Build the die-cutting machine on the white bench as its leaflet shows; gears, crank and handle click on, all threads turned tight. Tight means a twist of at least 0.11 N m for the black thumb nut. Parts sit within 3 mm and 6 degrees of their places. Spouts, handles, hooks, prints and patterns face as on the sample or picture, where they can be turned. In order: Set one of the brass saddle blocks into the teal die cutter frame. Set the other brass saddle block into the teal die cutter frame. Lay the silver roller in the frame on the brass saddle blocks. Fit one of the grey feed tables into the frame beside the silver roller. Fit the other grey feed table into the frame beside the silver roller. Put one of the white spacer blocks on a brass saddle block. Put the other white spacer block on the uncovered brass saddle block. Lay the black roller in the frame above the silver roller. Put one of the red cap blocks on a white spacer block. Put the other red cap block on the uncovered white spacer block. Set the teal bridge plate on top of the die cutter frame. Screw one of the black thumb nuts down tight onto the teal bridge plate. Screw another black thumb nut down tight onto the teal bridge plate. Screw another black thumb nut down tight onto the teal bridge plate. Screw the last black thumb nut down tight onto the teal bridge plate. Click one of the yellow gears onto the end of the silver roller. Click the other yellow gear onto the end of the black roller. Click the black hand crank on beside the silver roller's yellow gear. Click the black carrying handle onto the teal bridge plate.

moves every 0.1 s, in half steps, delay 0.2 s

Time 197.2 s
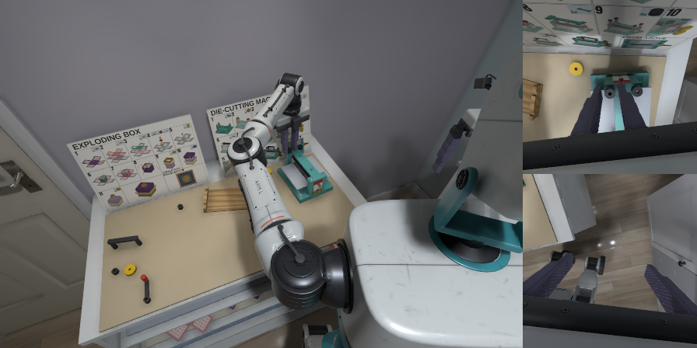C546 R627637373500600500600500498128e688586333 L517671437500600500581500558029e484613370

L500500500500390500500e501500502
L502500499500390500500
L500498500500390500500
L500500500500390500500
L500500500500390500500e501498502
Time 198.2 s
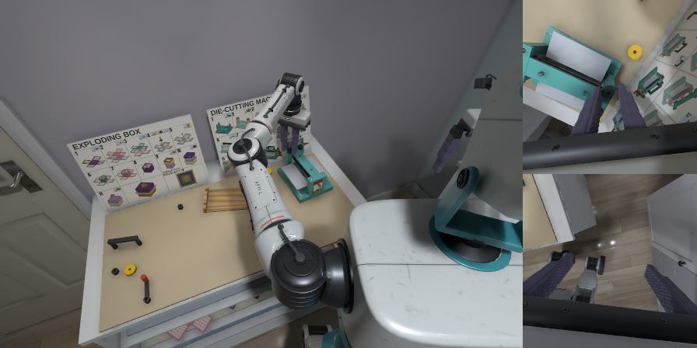C546 R627637373500600500600500498128e688586333 L517671437500600500409500542029e485614370

L502500499500390500500
L500500500500390500500
L500500500500390500500e499502498
L500500500502390499500
L498500501502390499500
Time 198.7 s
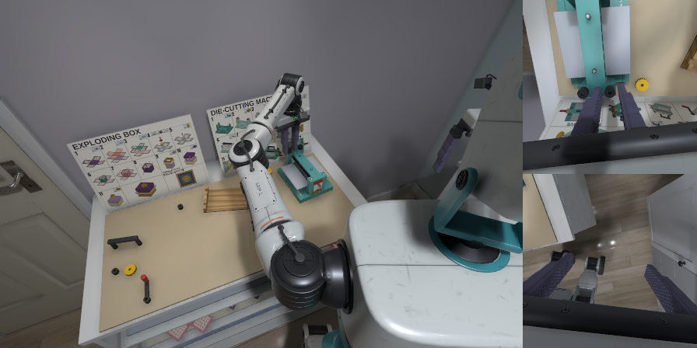C546 R627637373500600500600500498128e688586333 L517671437500600500418500443029e485616370

L498500501500390500500e499498498
L500500500499390498500
L502500499500390500500
L500502500500388500500
L500500500500396500500
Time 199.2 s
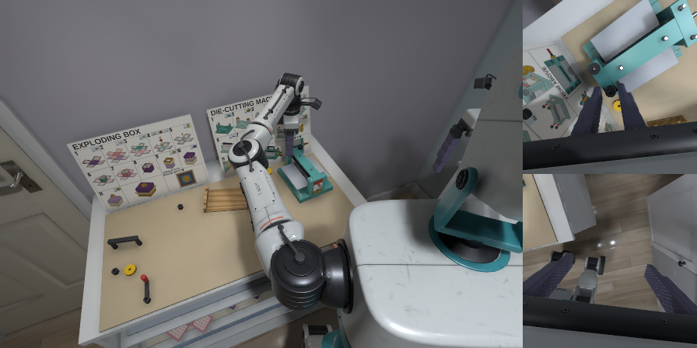C546 R627637373500600500600500498128e688586333 L517671437500600500507500400029e485616370

L500500500500436500500
L500500500500478500500
hold
L500500500500500500472
hold
